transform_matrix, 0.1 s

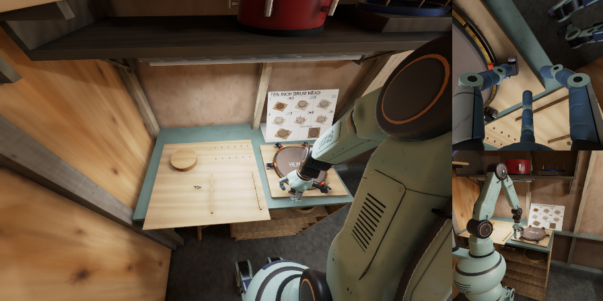R 317 -114 68, 0 0 -100, -39 92 0, 49, tips 0 -36 148, 26 15 147, -27 15 146. Base. Head -5 50. Camera 49 203 708, 64 -6 -77, -9 -100 0
matrix: -0.921 -0.391 -0.002 0.317 -0.391 0.921 0.003 -0.114 0.001 0.004 -1.000 0.068; gripper: 0.049; thumb: 0.000 -0.036 0.148; index: 0.026 0.015 0.147; middle: -0.027 0.015 0.146
base: 0.000 0.000 0.000
head: -0.088 0.872

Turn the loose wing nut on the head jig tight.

matrix: -0.921 -0.390 -0.003 0.331 -0.390 0.921 0.005 -0.104 0.001 0.005 -1.000 0.069; gripper: 0.045; thumb: 0.000 -0.030 0.147
head: -0.086 0.872
